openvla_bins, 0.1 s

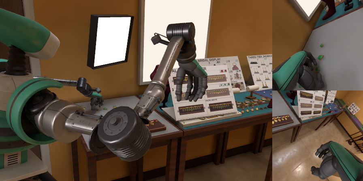R 157 21 792, -15 97 18, 69 -3 72, 36, tips 15 21 124, 21 72 125, 4 72 125, -12 73 122, -27 75 109. L -240 115 1510, 2 93 36, -47 33 -82, 16, tips 17 -25 106, 17 -69 108, 6 -43 74, -10 -41 66, -21 -39 59. Base. Camera 600, 2 -95 -31

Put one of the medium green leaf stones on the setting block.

128 128 128 128 128 128 96 128 128 128 128 128 128 128 128 128 128 128 128 128 128 128 121 124 144 128 119 125 42 128 128 128 128 128 128 128 128 128 128 128 128 128 128 128 128 128 128
